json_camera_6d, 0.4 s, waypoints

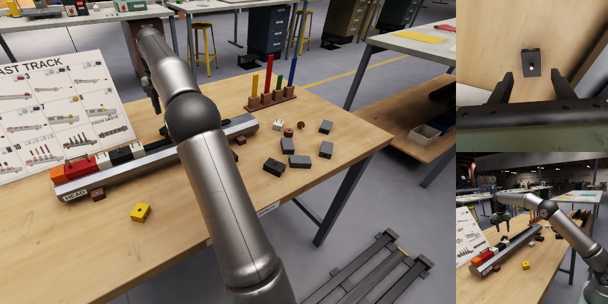R -213 -132 762, 0 76 66, 85 35 -40, 60. Base. Head -30 41. Camera 1331, 0 -76 -66
{"arm": {"position": [-0.213, -0.132, 0.762], "rotation": [0.529, -0.556, 0.641, 0.848, 0.347, -0.400], "gripper": 0.060}, "base": [0.000, 0.000, 0.000], "head": [-0.518, 0.714]}

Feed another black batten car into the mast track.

{"arm": {"position": [-0.214, -0.083, 0.805], "rotation": [0.541, -0.551, 0.635, 0.841, 0.355, -0.409], "gripper": 0.060}, "base": [0.000, 0.000, 0.000], "head": [-0.518, 0.714]}
